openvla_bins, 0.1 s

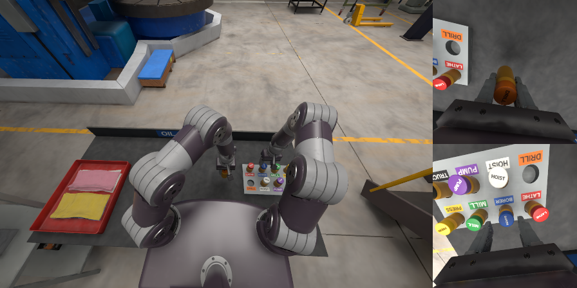R 290 113 842, 0 57 82, -100 -1 1, 54. L 47 153 801, 0 57 82, -100 -1 1, 38. Base. Camera 879, 0 -57 -82

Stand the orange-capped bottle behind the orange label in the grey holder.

134 125 121 128 128 128 146 134 129 127 128 128 128 92 128 128 128
